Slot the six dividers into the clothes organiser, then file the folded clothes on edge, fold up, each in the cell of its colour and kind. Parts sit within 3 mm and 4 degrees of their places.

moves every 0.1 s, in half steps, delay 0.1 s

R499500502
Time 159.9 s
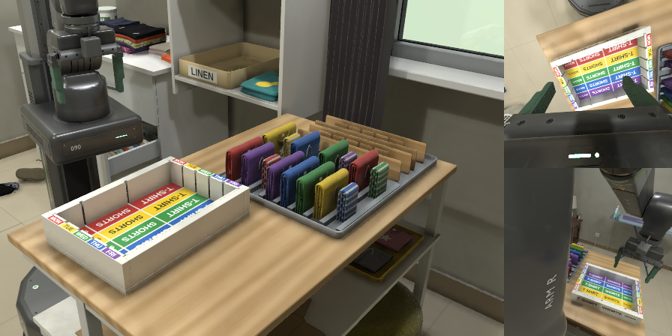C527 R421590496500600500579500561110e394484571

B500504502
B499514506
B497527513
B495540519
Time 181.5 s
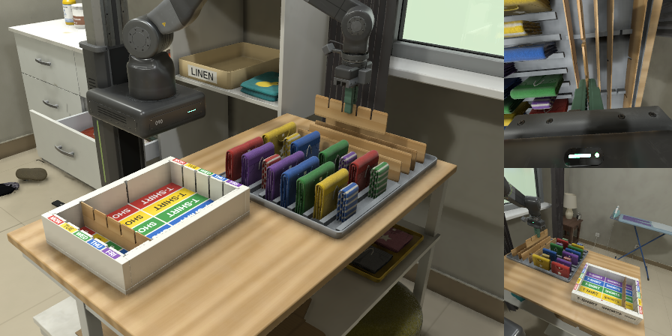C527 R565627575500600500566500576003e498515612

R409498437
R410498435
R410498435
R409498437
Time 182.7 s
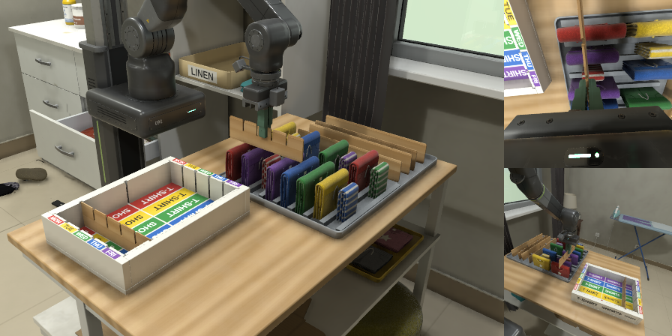C527 R507626532500600500563499577003e471504589

R409500437
R411500438
R413498439499498502500
R411498438
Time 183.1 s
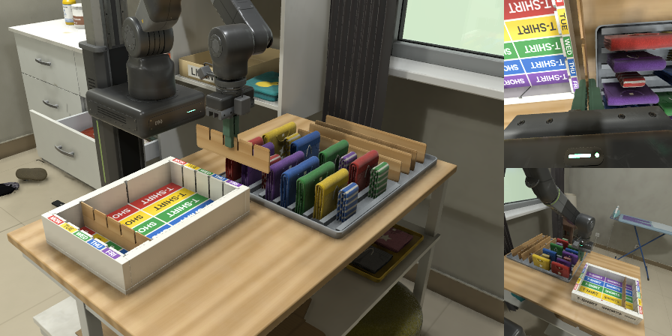C527 R488627518500600500563499577003e462504580

R411498438
R411502438498500499500
R413504439
R414510441
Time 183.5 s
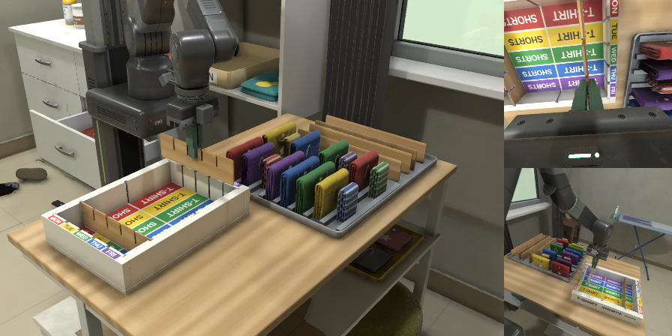C527 R471627505500600500563500578003e454507572

R421518446499498502500
R446526464
R473530482
R491518496
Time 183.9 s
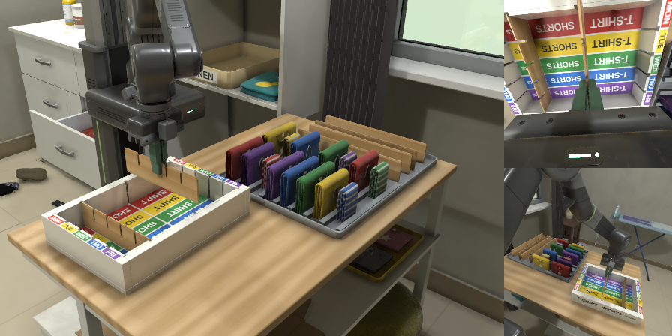C527 R452631492500600500562500579003e447512562

hold
hold
hold
hold
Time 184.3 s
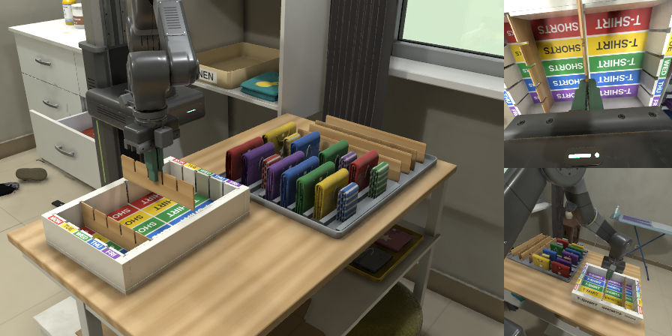C527 R451634491500600500562500579003e446514561

R501498503
R502498505
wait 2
R501498503
hold
R501500503
R499508502
